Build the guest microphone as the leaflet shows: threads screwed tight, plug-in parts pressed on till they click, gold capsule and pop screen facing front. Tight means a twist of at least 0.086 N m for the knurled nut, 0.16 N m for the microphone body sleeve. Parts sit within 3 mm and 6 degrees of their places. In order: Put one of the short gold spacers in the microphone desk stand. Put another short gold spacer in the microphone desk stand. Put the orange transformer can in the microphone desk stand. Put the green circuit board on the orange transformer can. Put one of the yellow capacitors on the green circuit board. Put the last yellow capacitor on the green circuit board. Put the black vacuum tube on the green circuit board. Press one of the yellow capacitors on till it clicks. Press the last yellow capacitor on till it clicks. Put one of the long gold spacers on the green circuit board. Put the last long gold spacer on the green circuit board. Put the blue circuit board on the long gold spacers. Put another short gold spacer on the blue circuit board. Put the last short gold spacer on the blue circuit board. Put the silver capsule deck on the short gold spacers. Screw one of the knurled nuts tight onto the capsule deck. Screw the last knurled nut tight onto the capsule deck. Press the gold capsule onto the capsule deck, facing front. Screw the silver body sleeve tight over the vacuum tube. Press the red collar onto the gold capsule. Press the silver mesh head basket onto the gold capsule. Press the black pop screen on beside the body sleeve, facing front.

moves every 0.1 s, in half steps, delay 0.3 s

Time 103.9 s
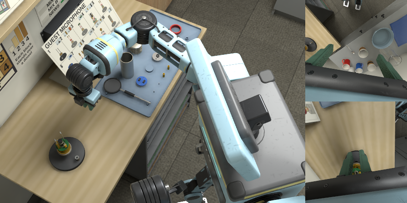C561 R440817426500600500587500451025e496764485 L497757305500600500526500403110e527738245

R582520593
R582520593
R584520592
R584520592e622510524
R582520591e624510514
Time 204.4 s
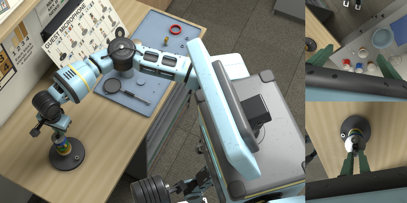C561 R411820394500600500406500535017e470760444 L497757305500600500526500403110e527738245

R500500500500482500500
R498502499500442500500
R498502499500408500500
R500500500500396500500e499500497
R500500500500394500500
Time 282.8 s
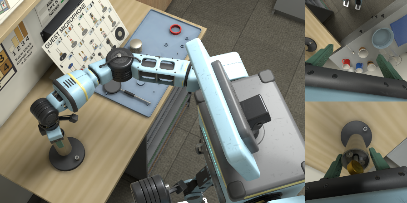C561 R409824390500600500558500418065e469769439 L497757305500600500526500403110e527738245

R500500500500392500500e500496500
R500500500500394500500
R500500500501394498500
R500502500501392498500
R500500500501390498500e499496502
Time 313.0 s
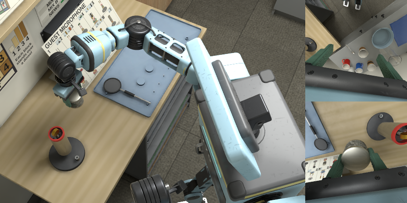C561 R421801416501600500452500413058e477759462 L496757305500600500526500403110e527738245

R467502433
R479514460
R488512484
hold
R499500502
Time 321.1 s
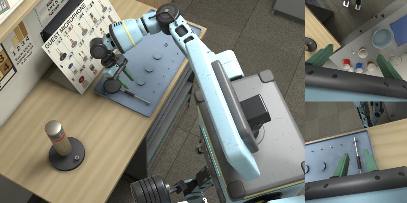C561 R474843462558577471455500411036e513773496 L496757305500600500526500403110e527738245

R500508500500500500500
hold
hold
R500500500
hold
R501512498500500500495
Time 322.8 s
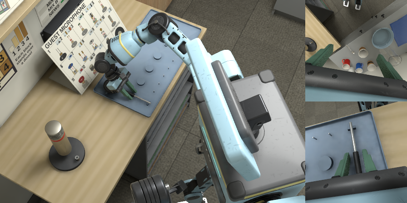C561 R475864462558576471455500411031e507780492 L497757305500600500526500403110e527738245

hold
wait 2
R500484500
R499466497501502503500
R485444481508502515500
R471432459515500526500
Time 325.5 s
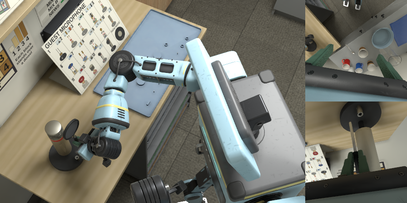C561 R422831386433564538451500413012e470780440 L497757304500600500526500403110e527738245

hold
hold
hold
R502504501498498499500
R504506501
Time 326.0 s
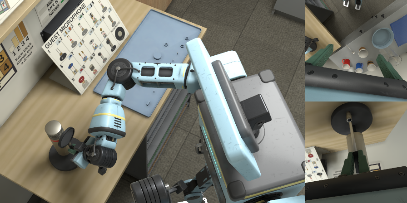C561 R420834383433564537451500413012e470782438 L497757305500600500526500403110e527738245

R501508503
R499510502
R500512500
R500512500
R500512500
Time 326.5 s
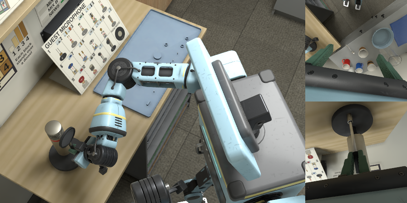C561 R421836384433565536452499412012e470782439 L497757305500600500526500403110e527738245

R500512500
R500512500
hold
R500502500
hold
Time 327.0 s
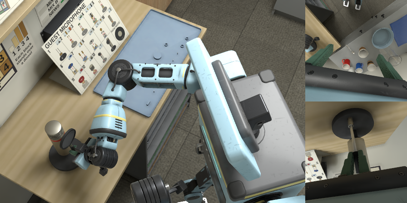C561 R421839384433565536452499412012e470784438 L497757305500600500526500403110e527738245

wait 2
R500502500
R500506500
R500514500
R500520500
R500526500
R499528502
hold
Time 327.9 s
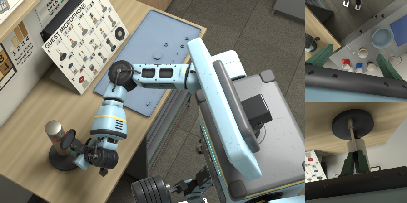C561 R421840383432564537452499412012e471785438 L497757305500600500526500403110e527738245

R499518502
R499510502
R500504500
R500498500
hold
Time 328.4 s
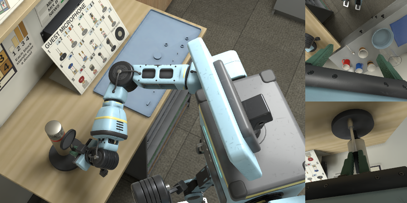C561 R421840384432563537452499413012e471786438 L497758305501600500526500403110e527738245

hold
hold
hold
R500500500
hold
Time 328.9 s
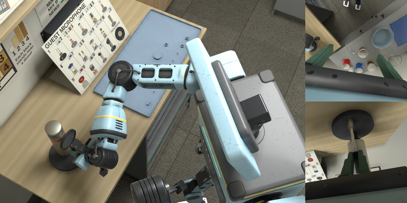C561 R421840383433565536452499412012e471785438 L497757305500600500526500403110e527738245

hold
hold
R500500500500500500518
hold
hold
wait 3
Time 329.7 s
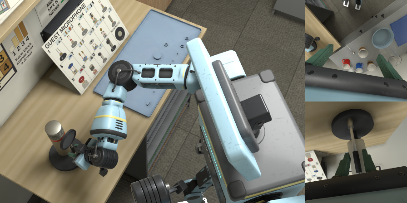C561 R421840384433564536452499412030e471785438 L497757305500600500526500403110e527738245

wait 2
R510490495
R523478488
R530468484
R535468488499500497500
R545466516497500491500
R553468550492502485500e512480567
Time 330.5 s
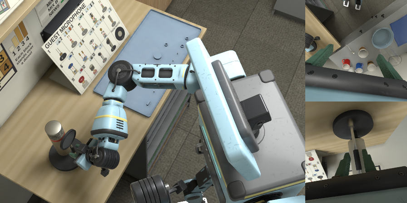C561 R424836382433565536452499412030e470784438 L497757305500600500526500403110e527738245

R552476575489502482500e524478591
R545486583489500482500e533482596
R535494570492500485500
R523498547493500487500
R512498523
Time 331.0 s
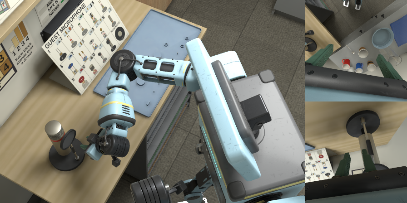C561 R436828393440574532452499412030e475780455 L497757305500600500526500403110e527738245

R504500508
hold
hold
hold
hold
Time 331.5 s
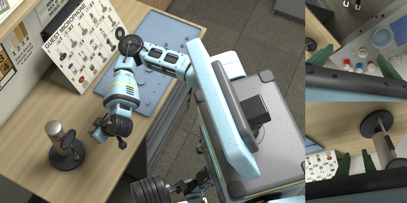C561 R441828401445579529452499412030e478779463 L497757305500600500526500403110e527738245

hold
hold
hold
hold
hold
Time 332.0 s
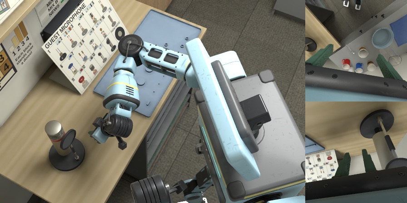C561 R441828401446579529452499412030e478779463 L497757305500600500526500403110e527738245

hold
hold
hold
hold
hold
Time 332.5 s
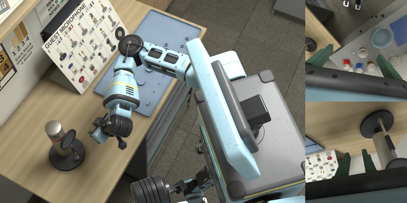C561 R441828401446579529452499412030e478779463 L497757305500600500526500403110e527738245

done
